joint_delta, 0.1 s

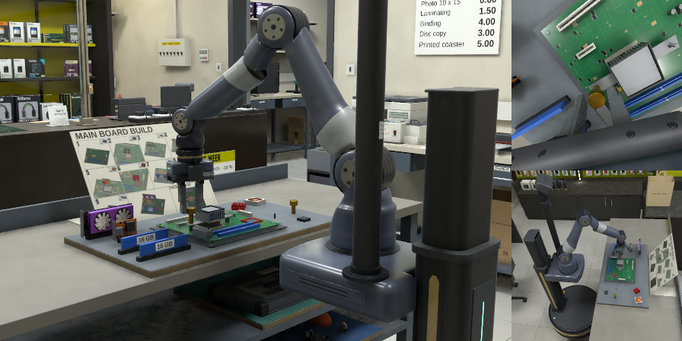R joints -17 38 88 0 55 -147, 495 138 93, 0 0 -100, -27 -96 0, 31. Torso joints 533. Base. Camera -766 1138 469, 71 -69 -17, -70 -72 0

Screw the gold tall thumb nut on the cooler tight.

R500500500500500308487 B500500500
